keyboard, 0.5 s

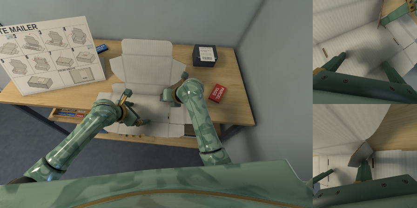R 49 554 359, -33 85 41, 94 32 11, 0. L -81 568 293, 44 79 41, 68 1 -74, 110. Base. Camera 1406, 0 86 51, 100 0 0

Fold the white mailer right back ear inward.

R> a4 r4 w10 k2 q5 l8
